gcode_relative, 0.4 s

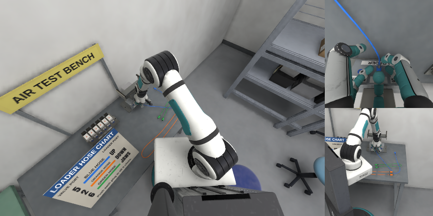R 561 347 910, 16 18 -97, 6 98 19, 54, tips 0 -60 146, 21 -7 147, 15 20 147, 12 -17 93, -21 -7 147. Base. Camera 8 187 1797, 48 -2 -88, -4 -100 0

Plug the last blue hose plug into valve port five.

G91 G1 X7.8 Y-16.9 Z23.2 A-0.1 B0.0 C-0.5 S54.1
